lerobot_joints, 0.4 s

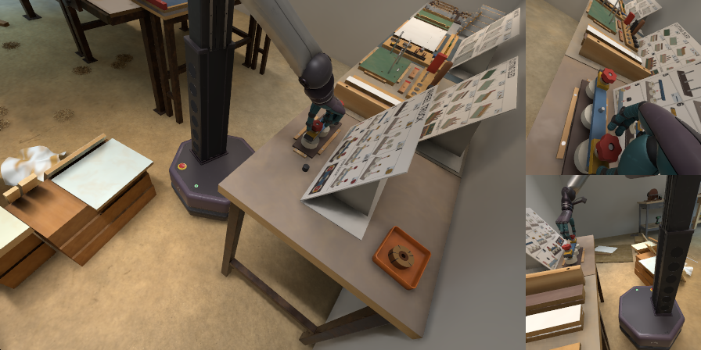R joints 50 89 50 94 138 -29 101, 477 34 921, 0 0 -100, 12 99 0, 51, tips 14 14 124, 24 80 126, 7 80 125, -10 41 63, -21 39 57. Torso joints 927. Base. Camera 794 -542 1412, -40 48 -78, 61 77 17
{"j1.pos": 50.4, "j2.pos": 88.7, "j3.pos": 50.5, "j4.pos": 94.5, "j5.pos": 138.1, "j6.pos": -29.4, "j7.pos": 101.2, "grip.pos": 53, "thumb_x.pos": 14.2, "thumb_y.pos": 13.8, "thumb_z.pos": 124.3, "index_x.pos": 24.2, "index_y.pos": 80.0, "index_z.pos": 125.5, "middle_x.pos": 6.6, "middle_y.pos": 79.7, "middle_z.pos": 125.2, "ring_x.pos": -9.9, "ring_y.pos": 40.7, "ring_z.pos": 62.5, "little_x.pos": -21.5, "little_y.pos": 39.0, "little_z.pos": 56.8, "t1.pos": 927.4, "forward.pos": 0.0, "left.pos": 0.0, "turn_left.pos": 0.0}

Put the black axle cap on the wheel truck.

{"j1.pos": 50.7, "j2.pos": 87.3, "j3.pos": 51.0, "j4.pos": 95.5, "j5.pos": 138.5, "j6.pos": -29.8, "j7.pos": 101.8, "grip.pos": 52, "thumb_x.pos": 14.7, "thumb_y.pos": 14.3, "thumb_z.pos": 124.4, "index_x.pos": 24.2, "index_y.pos": 80.4, "index_z.pos": 125.5, "middle_x.pos": 6.5, "middle_y.pos": 79.9, "middle_z.pos": 125.1, "ring_x.pos": -9.9, "ring_y.pos": 40.4, "ring_z.pos": 65.7, "little_x.pos": -21.0, "little_y.pos": 39.1, "little_z.pos": 59.6, "t1.pos": 927.5, "forward.pos": -0.2, "left.pos": 0.0, "turn_left.pos": 0.0}
